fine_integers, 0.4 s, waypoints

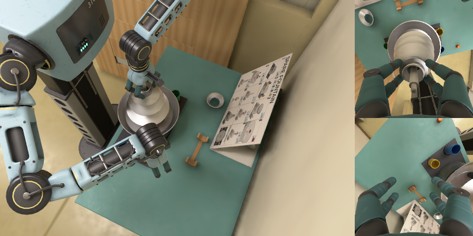R 414 -201 241, 0 1 -100, -79 61 0, 68, tips 19 -42 131, 19 42 131, -19 42 131, -19 -42 131. L 274 -2 321, 1 0 -100, -25 -97 -1, 43, tips 19 29 131, 19 -30 131, -19 -29 131, -19 28 130. Base. Camera 570 -400 1143, -16 38 -91, 91 42 1
41407,-20050,24096,-13907,28111,84,6843,1900,-4223,13067,1857,4240,13117,-1857,4159,13071,-1857,-4161,13098,27372,-191,32110,-31096,4016,-146,4272,1876,2886,13053,1857,-3006,13101,-1857,-2899,13070,-1857,2820,13048,0,0,0

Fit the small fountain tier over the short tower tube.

41427,-20070,24086,-13888,28133,146,6818,1898,-4203,13068,1857,4239,13127,-1857,4138,13073,-1857,-4139,13099,27372,-190,32077,-31176,4027,-97,6811,1876,4373,13050,1857,-4377,13092,-1857,-4370,13059,-1857,4396,13034,22,22,1
